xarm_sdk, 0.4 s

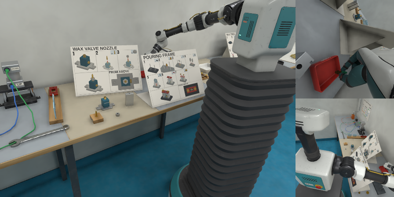R 342 -652 900, 40 -30 -87, 60 80 0, 0, tips 16 36 124, 16 54 125, 7 45 63, -10 43 56, -22 42 51. Base. Camera 698 738 1382, -24 -85 -47, -97 24 5
arm.set_servo_cartesian([341.8, -652.1, 900.3, -179.7, 29.9, 143.6])
arm.set_gripper_position(0)
arm.move_thumb(15.5, 35.8, 123.6)
arm.move_index(16.3, 53.5, 125.2)
arm.move_middle(6.6, 45.5, 62.9)
arm.move_ring(-10.0, 43.2, 56.1)
arm.move_little(-22.0, 41.8, 50.7)
base.move(0.0, 0.0, 0.0)

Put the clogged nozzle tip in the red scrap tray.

arm.set_servo_cartesian([339.9, -650.8, 898.9, -179.9, 29.8, 143.6])
arm.move_thumb(17.7, 46.6, 120.0)
arm.move_index(17.7, 43.4, 121.2)
arm.move_middle(6.6, 45.0, 63.1)
arm.move_ring(-10.1, 43.0, 56.0)
arm.move_little(-21.6, 41.8, 50.6)
